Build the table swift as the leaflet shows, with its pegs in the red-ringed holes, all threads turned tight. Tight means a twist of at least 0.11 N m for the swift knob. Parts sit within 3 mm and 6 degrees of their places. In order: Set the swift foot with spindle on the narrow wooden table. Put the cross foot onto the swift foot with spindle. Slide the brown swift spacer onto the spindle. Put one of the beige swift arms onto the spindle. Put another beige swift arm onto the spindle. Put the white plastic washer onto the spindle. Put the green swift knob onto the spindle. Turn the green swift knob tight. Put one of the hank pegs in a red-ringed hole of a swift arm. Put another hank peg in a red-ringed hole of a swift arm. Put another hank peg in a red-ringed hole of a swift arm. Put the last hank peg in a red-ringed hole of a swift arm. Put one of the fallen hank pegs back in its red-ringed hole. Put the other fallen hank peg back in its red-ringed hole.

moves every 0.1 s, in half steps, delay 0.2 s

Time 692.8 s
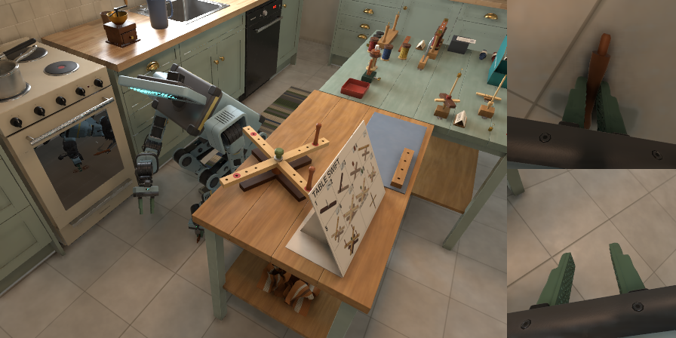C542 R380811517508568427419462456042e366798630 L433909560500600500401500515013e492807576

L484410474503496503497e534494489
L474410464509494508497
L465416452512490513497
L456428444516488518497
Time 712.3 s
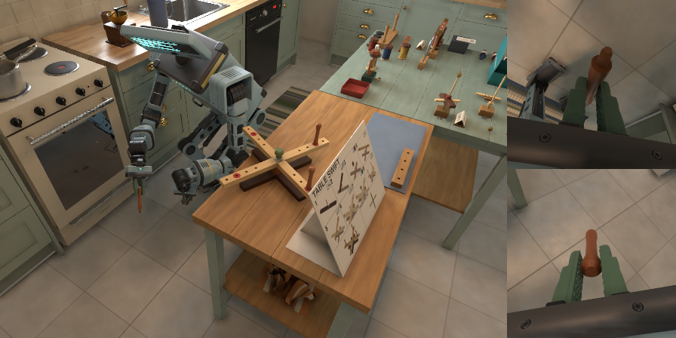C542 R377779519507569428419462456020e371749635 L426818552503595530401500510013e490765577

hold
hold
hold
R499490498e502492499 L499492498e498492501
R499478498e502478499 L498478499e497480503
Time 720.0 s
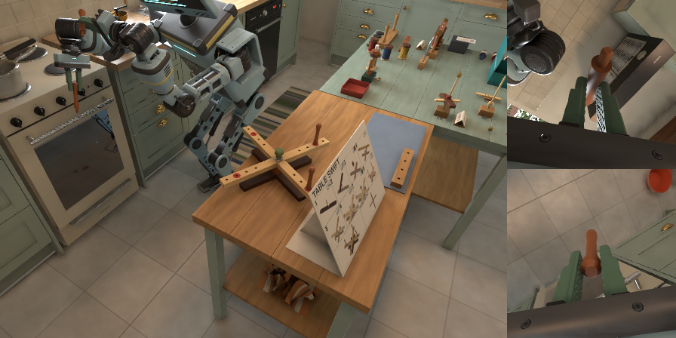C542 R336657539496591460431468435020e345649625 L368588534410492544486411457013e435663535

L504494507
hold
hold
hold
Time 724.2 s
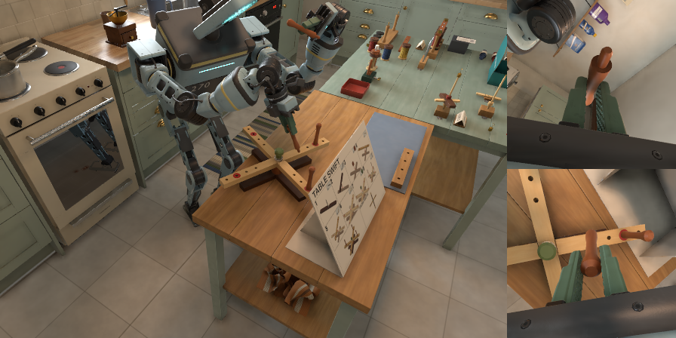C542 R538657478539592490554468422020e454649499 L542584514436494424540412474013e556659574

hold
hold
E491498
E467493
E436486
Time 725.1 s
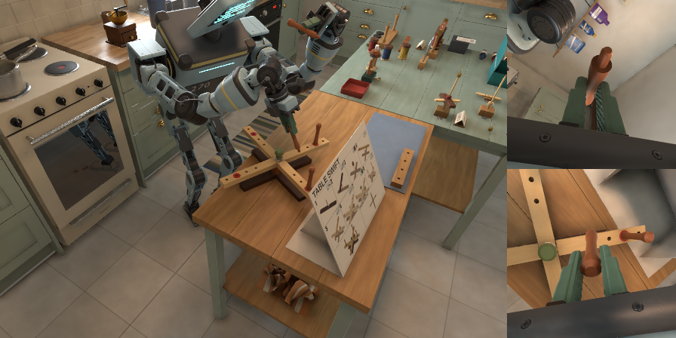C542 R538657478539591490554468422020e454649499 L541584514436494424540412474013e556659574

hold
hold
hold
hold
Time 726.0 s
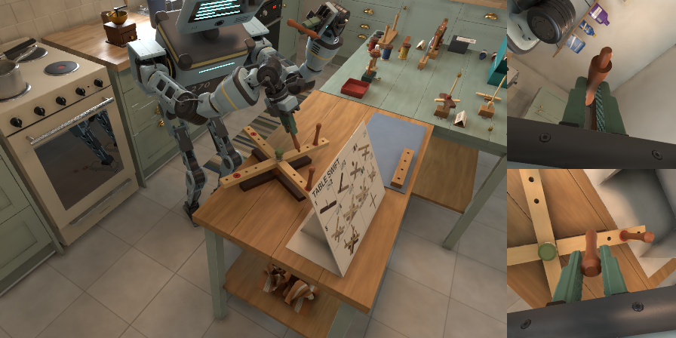C542 R536657477538592490554469422020e453650498 L541584514436494424540412474013e556659574

R413514477507506522500e441480459
R405514474508506524500e435474460
R404516476508504524500e433470464
R405516477508504524500e430468469
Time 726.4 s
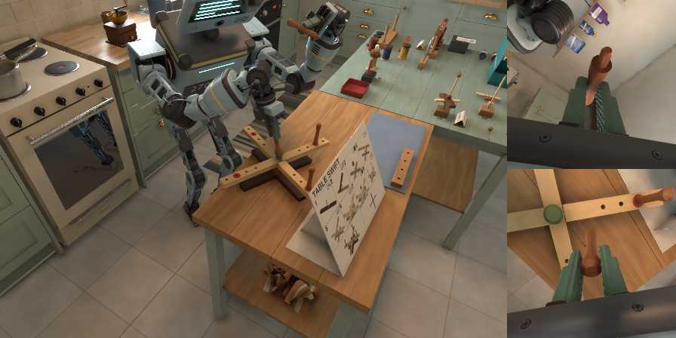C542 R519660472523597493555481418020e442647491 L541584514436494424540412474013e556659574

R410518477508506524500e437470476
R425526480507506522500e447474482
R440532485506504516500e449480486
R457534489505502510500e459488490
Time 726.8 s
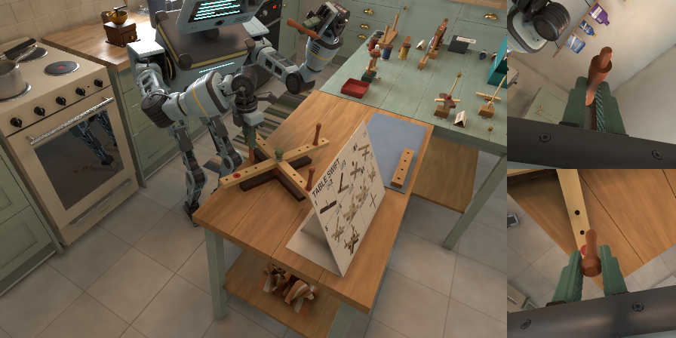C542 R500664468506600498554495416020e428641485 L541584514436494424540412474013e556659574

R471532493503502507500e471492493
R486518496
R496506499
hold
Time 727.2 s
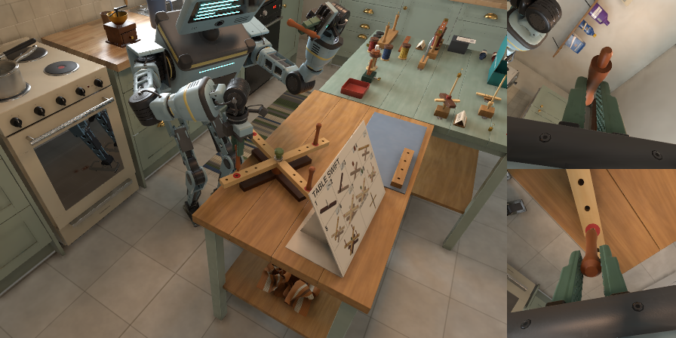C542 R493670466501600500552500415020e421639484 L541583514436494424540412474013e556659574

hold
R499508497
R497518493e494498498
R497520493e497494498
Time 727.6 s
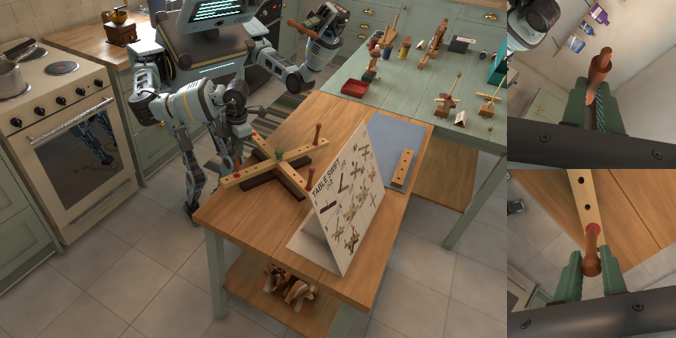C542 R493671466501600500552500415020e421639483 L541584514436494424540412474013e556659574

R499514497e498496499
R500510500e498498499
hold
hold
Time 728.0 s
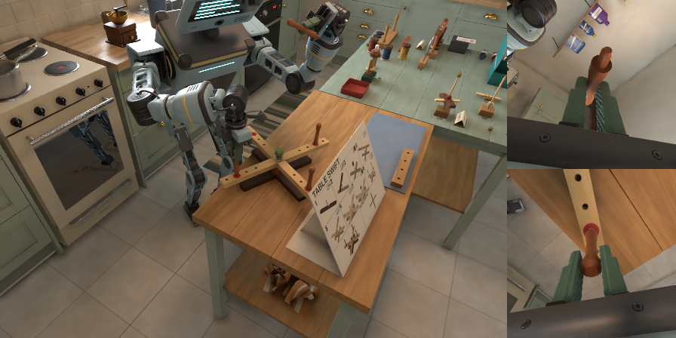C542 R492674465501600500553500415020e420639483 L541583514436494424540412474013e556659574

hold
R500504500
R500508500
R500510500
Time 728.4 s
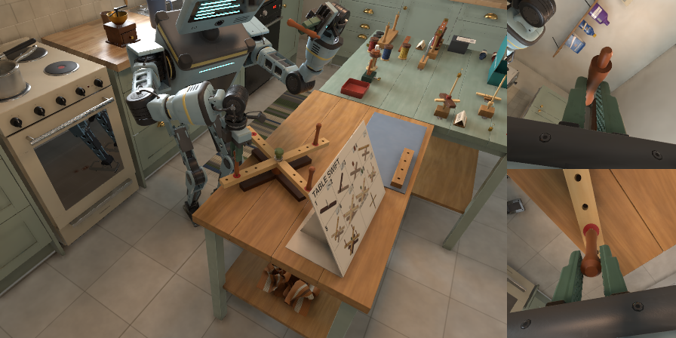C542 R492675465501600500552500415020e419639483 L541583514436494424540412474013e556659574

R500512500
R500512500
R500510500
hold
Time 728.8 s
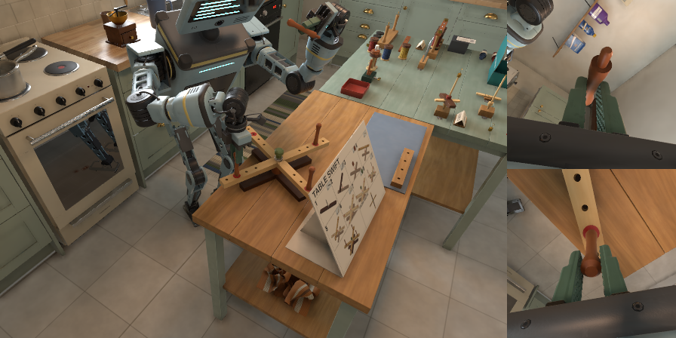C542 R492678465501600500552500415020e419640483 L541584514436494424540412474013e556659574

hold
R500500500
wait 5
R500500500499500502520
hold
hold
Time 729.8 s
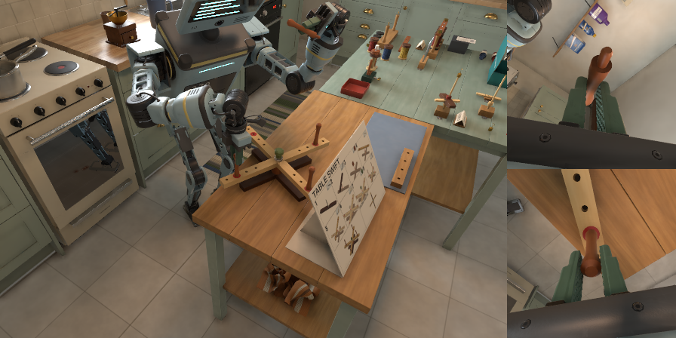C542 R492678465501600500552500415020e419640483 L541584514436494424540412474013e556659574

hold
R500496500
R500474500
R500444500501500498505
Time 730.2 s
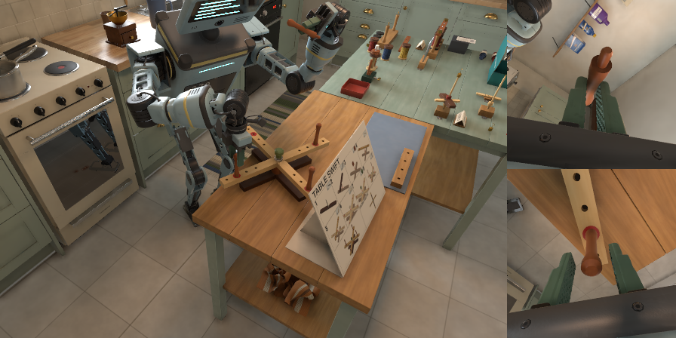C542 R492678465500600500552500415040e419640483 L541584514436494424540412474013e556659574

R502416504e506442509 Le502500501
R505402510503504495500e510438511
R512402525507510486500
R518414538510516478500
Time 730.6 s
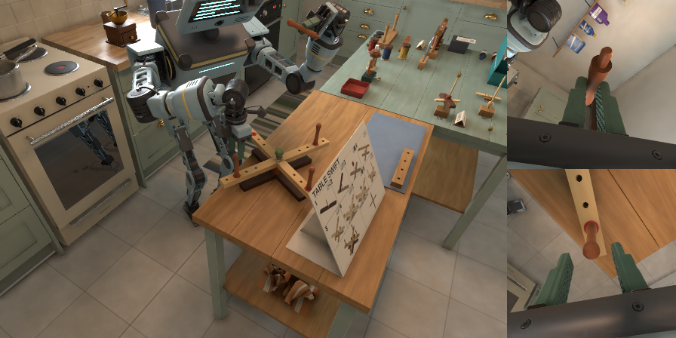C542 R493664465501600500552500415045e421630485 L541584514436494424540412474013e556659574

R521420545512520474500
R522422547513522473500
R523422549514522471500
R523422549514520471500
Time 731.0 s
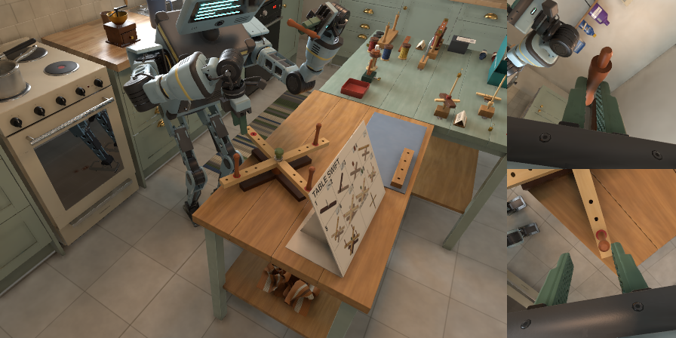C542 R497645474519598507541499409045e419626485 L541583514436494424540412474013e556659574

R524422547513520473500e485476505
R524422547513520473500
R523420546514520471500
R523422546514520471500
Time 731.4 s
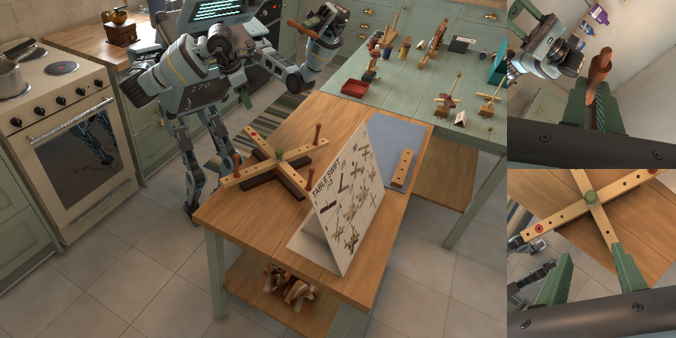C542 R502628484540591511525500403045e416621486 L541584514436494424540412474013e556659574

R523420546511520472500
R524420544511520472500
R522420543514520471500
R521420545514520471500e492474509
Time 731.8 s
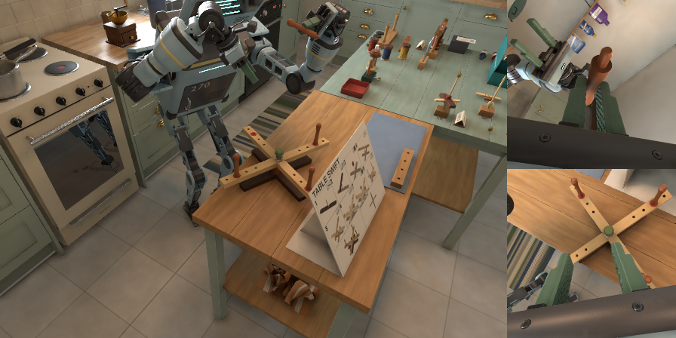C542 R506613493558580512513505401045e415618487 L541584514436494424540412474013e556659574

R521420545513520473500
R519420544513520473500
R522418543512522470500
R523420541512520470500
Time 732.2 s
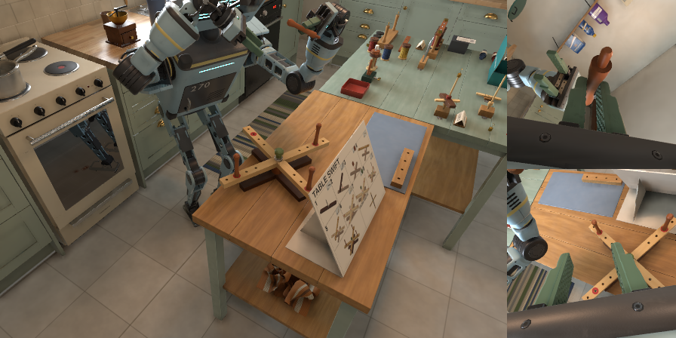C542 R511595503576565508499514401045e415613489 L541583514436494424540412474013e556659574

R530432539512518474500
R537448531510516478500
R543478518506510487500e520484513
R543504507
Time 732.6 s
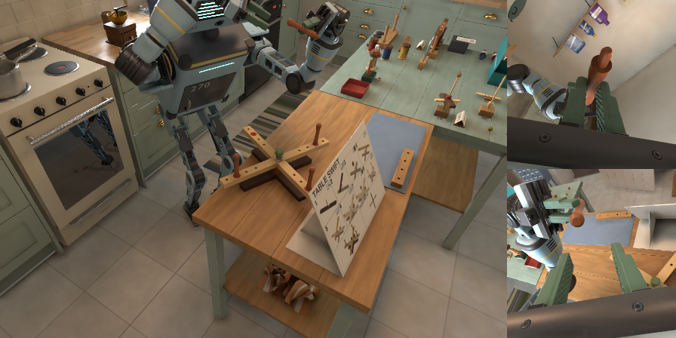C542 R517577513589545500487525404045e418605493 L541583514436494424540412474013e556659574

R527510499
R510506499
hold
hold
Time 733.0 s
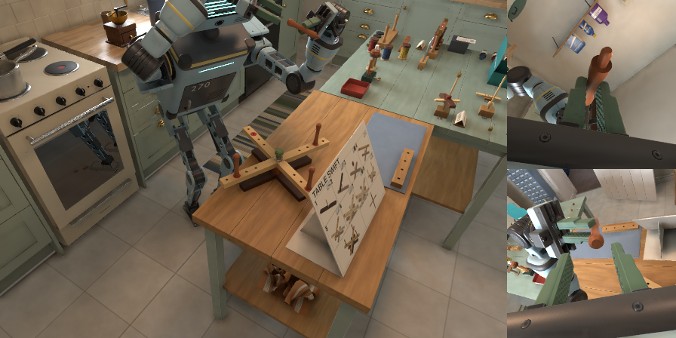C542 R525576514591542498485528405045e422605494 L541584514436494424540412474013e556659574

R516508494499500497500
R531516489
R535518490501500498500
R531514496
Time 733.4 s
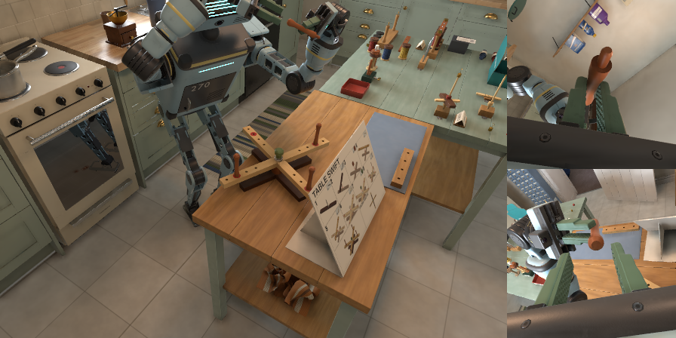C542 R527577513591541498486528405045e423606494 L541583514436494424540412474013e556659574

R527510499
R526510500
R526512500
R524512499
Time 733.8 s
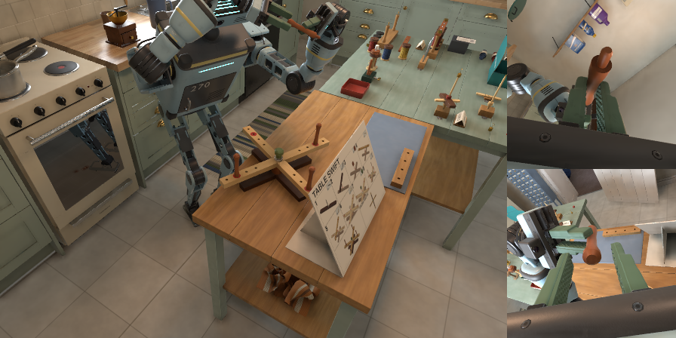C542 R533580512591541498486528405045e428607495 L541584514436494424540412474013e556659574

hold
R504502501
hold
R500500500500498500473
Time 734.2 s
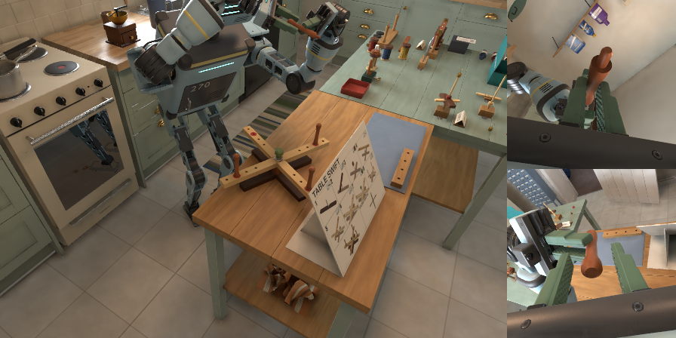C542 R537582512591541498486528405045e430608495 L541584514436494424540412474013e556659574

hold
hold
hold
hold
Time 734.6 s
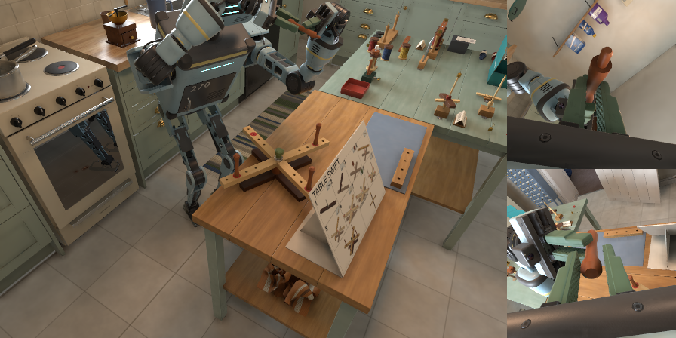C542 R538582512591541499487528405020e430608495 L541584514436494424540412474013e556659574

hold
hold
hold
L500500500500500500523
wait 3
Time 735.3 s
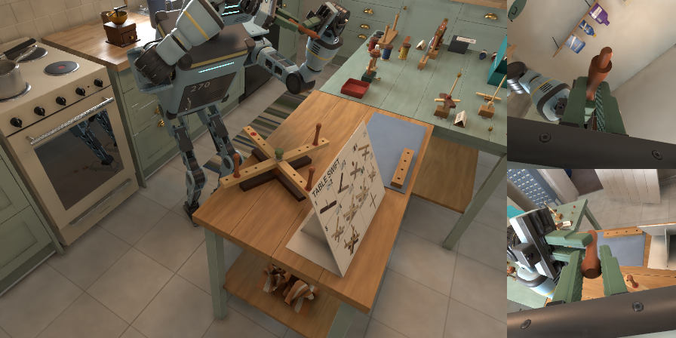C542 R538582512591541499487528405020e430608495 L541584514436494424540412474027e556659574

hold
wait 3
L508500510
L525502528
L540508545502500501500
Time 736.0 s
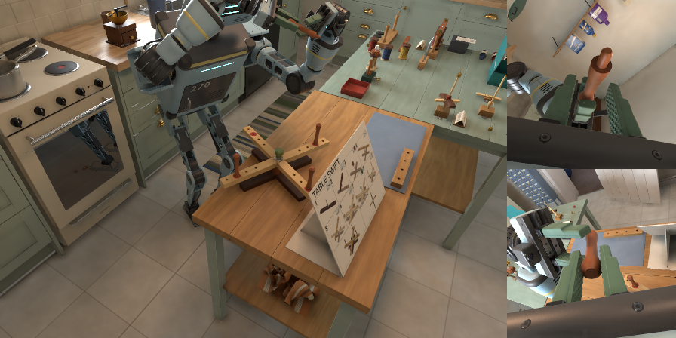C542 R537582512591541499487528405020e430608495 L541584514436494424540412474036e556659574

L549514556506500502500
R497508501502504504500 L549528549513502506500
R493522500505508510500 L541546529522502510500
R488538500507512519500 L533558515530502512500
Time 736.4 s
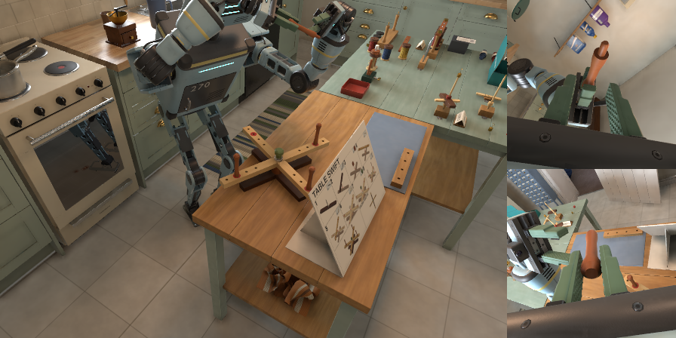C542 R537582512591541499486528405020e430608495 L550586524436495424541413471036e561661579

R486552500510514525500e497486508 L531560511535502513500
R484560502509516530500 L528560509535504513500e523520534
R482560502511518531500 L518560505532504514500e525518538
R483560504511518531500 L511560498532502514500e524518540
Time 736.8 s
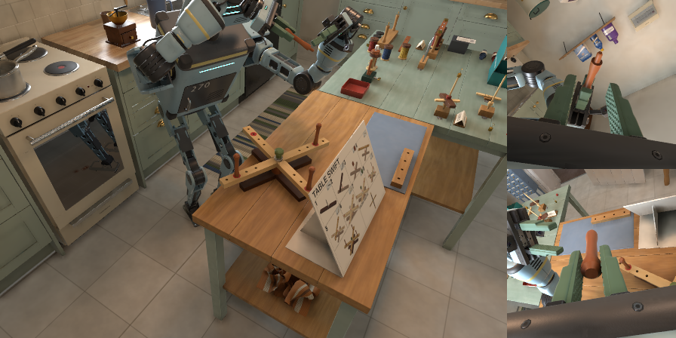C542 R534593512582557493470531410020e429606496 L558600528434508426548429449036e567665586

R482560502511516531500 L502562489532502514500e516518530
R480558501511516531500 L494560487532502514500
R481558504511518531500 L491558485533504512500
R481558504511518531500 L493552486528504511500e508510517
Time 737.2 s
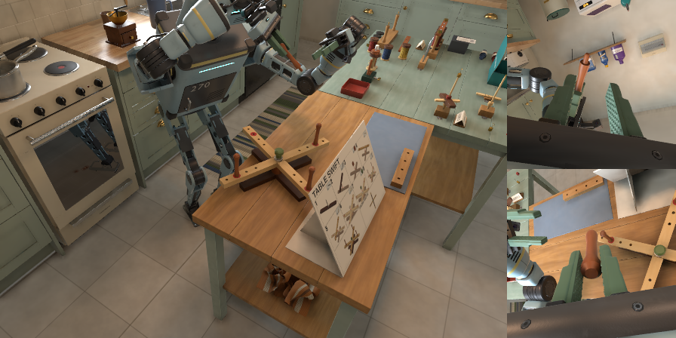C542 R530606513565575489452529417020e432604498 L559613526431518430554448433036e570670593

R481558504512516529500 L495540490522502510500e513506520
R481558504514516530500 L499526494516500505500
R479558503513518532500
R479556503511518531500
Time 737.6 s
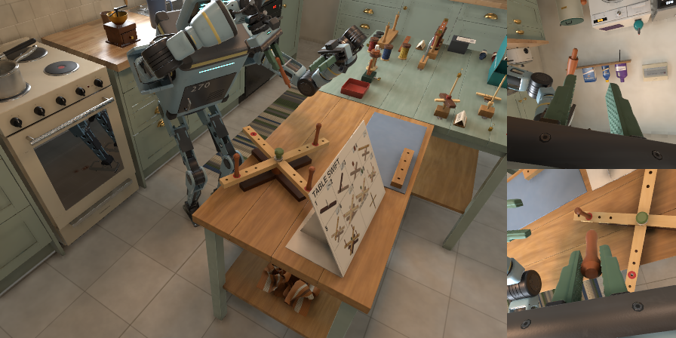C542 R526619514545589490436524427020e436606500 L558622524428526435555465425036e572671596

R480556506511516531500
R480556506511516531500
R481556507511518531500
R476562511510518528500e516514501
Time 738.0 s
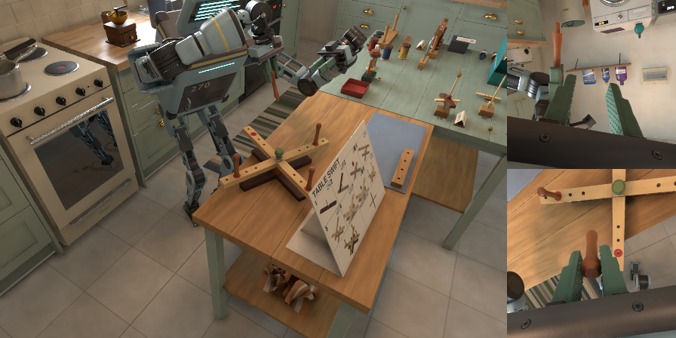C542 R522632515522597493423513438020e441608501 L558622524428526435555465424036e572671596

R469574518510516525500
R464584526509510520500
R460590536504506512500
R463586535501502506500
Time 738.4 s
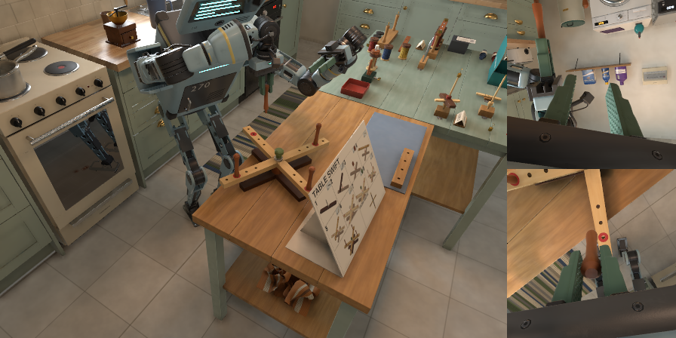C542 R515648519502600499415501448020e443614499 L558622524428526435555465424036e572671596

R469580530e482534476
R479572522e488530482
R490560512e493524488
R497542505e495518492
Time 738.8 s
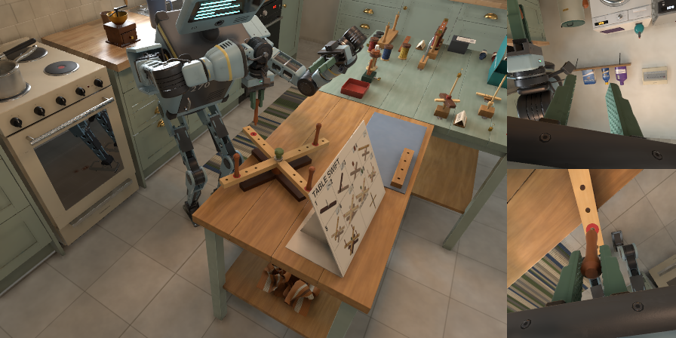C542 R509665526500600499414500449020e440622494 L558622524428526435555465424036e572671596

Re499508497
R500502500
hold
hold
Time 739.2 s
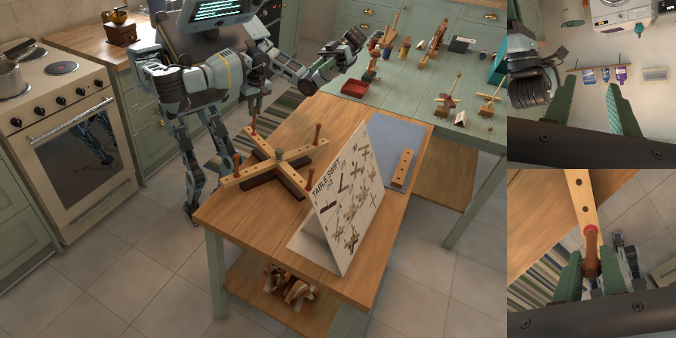C542 R508671526500600500414500449020e440624493 L558622524428526435555465424036e572671596

R499508504
R498516511
R499518509
R501512503
R500508500
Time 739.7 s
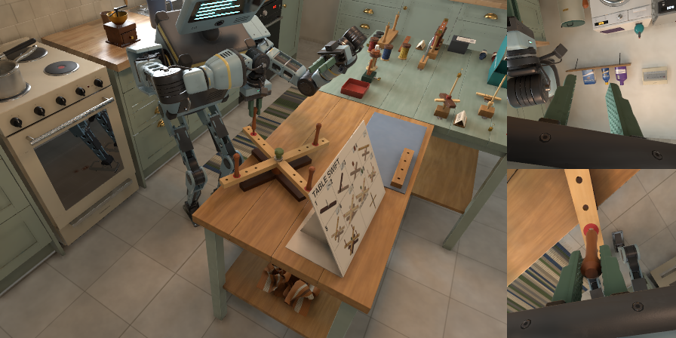C542 R508673528500600499414500449020e440626493 L558622524428526435555465424036e572671596

R500506500
R500504500
hold
hold
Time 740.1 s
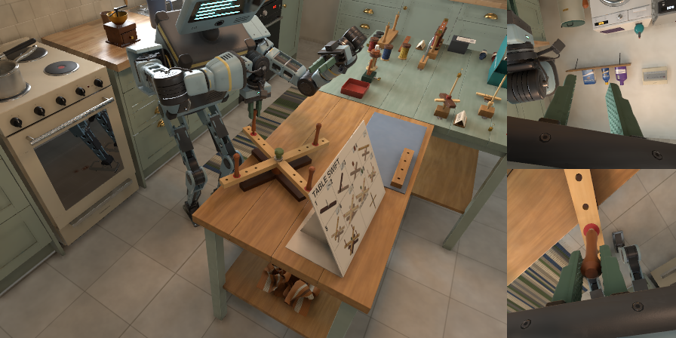C542 R508675528500600500414500448020e440626493 L558622524428526435555465424036e572671596

R500504500
R499508497
R499510497
R500510500
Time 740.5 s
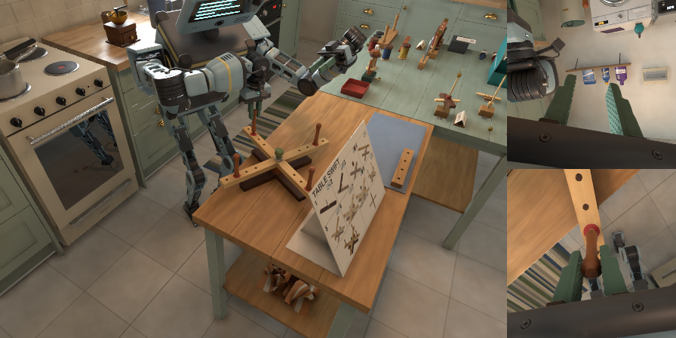C542 R508676528500600500414500449020e440627493 L558622524428526435555465424036e572671596

R500510500
R500510500
hold
R498502499
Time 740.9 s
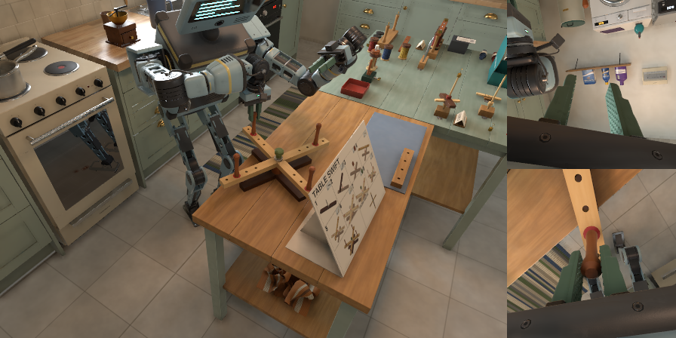C542 R508678528500600500414500448020e440628492 L558622524428526435555465424036e572671596

R497500498
R496500499
hold
R500500500
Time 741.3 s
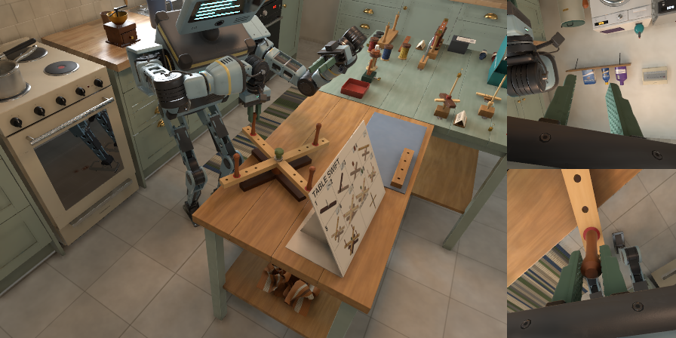C542 R508678527500600500414500449020e440628492 L558622524428526435555465424036e572671596

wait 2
R500502500
hold
R500502500
R500500500500500500520
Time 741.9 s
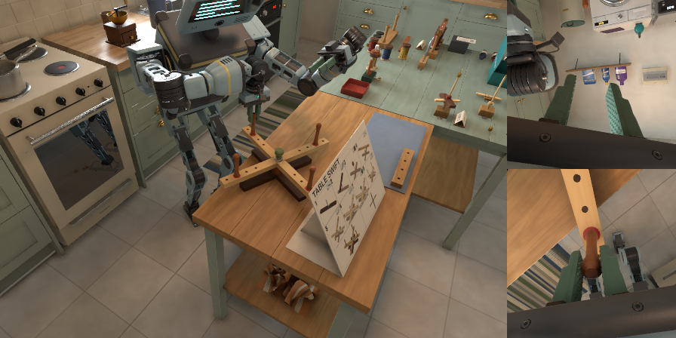C542 R508679527500600500414500449020e440628492 L558622524428526435555465424036e572671596

hold
R500500500
hold
R500496500
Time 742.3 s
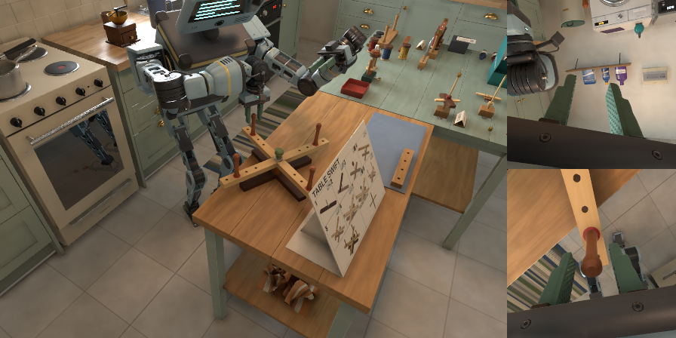C542 R508679527500600500414500449040e440629492 L558622524428526435555465424036e572671596

R500474500
R500446500500500500540
R498422496501500498500
R490410486e482456505
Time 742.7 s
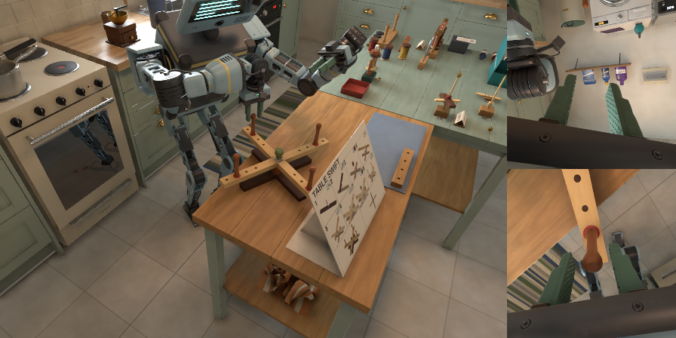C542 R508673527500600500414500448044e440626492 L558622524428526435555465424036e572671596

R472420465503500492500e452464490
R455436444504500486500e425482475
R444448432505500484500e410496470
R443454430505500484500 L498500499
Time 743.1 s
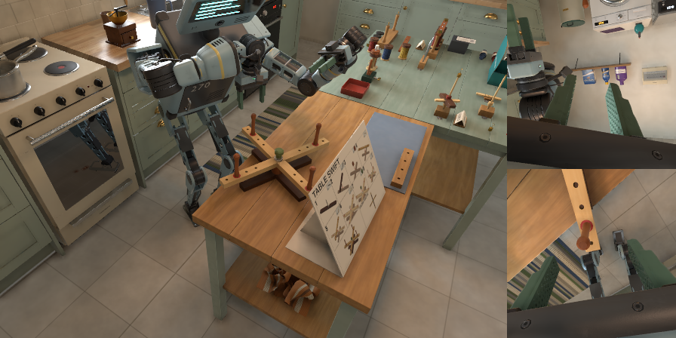C542 R502656520506600502414506449080e430619490 L558622524428526435555465424036e572671596

R443456430504500486500
R443456430503500485500
R443456430504500483500
R447458432505500484500
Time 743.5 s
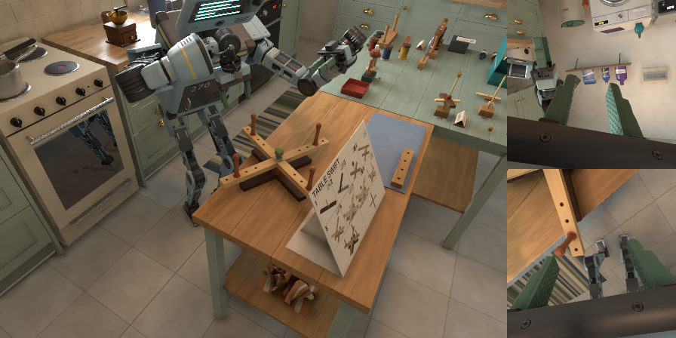C542 R489645505518598505416518449080e410621485 L558622524428526435555465424036e572671596

R455464444505500489500
R469474460503500492500e458500502
R484488480
R494496494
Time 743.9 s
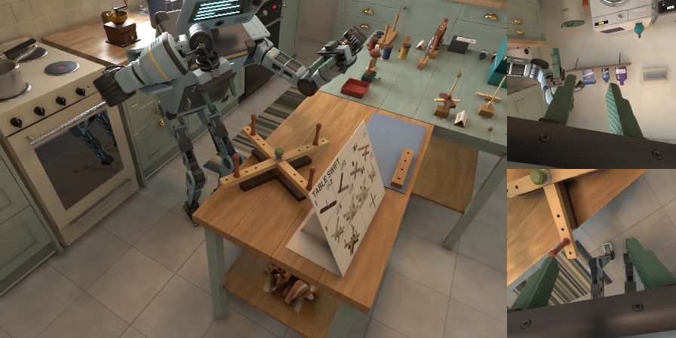C542 R479638493527596508418528449080e397622485 L558622524428526435555465424036e572671596

hold
hold
hold
hold
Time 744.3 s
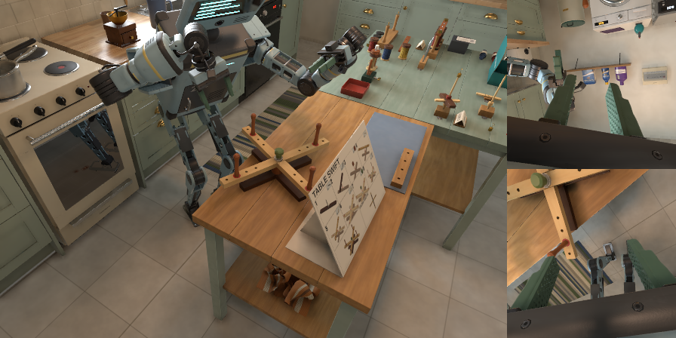C542 R478637492527596508418528449080e396622485 L558622524428526435555465424036e572671596

hold
hold
hold
hold
